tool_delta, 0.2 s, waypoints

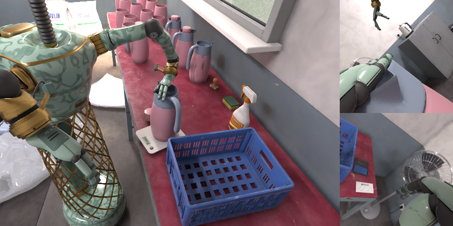R -167 384 247, 0 100 0, 89 0 -46, 81, tips 13 -10 103, 18 89 104, 3 90 105. L 6 587 759, -9 91 -41, 11 42 90, 24, tips 47 -88 61, 23 -121 81, 4 -129 85. Camera 1545, 4 66 75, 100 -6 0

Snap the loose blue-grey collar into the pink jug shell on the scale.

R499499500 L500503508500500500501t499500502i500501500m500500500
